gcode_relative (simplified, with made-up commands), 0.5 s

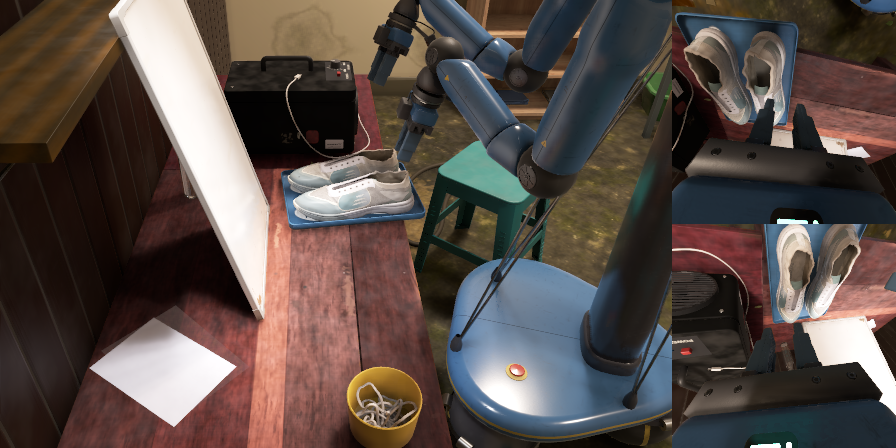R 523 -252 250, 29 38 -88, -59 79 15, 28. L 409 -37 183, 28 7 -96, -32 95 -3, 28. Base. Camera 239 1090 825, 22 -77 -60, -96 -28 1

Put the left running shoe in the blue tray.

T2 G91 G1 X-24.4 Y63.4 Z42.4 A-1.1 B-3.2 C0.2 S28.4
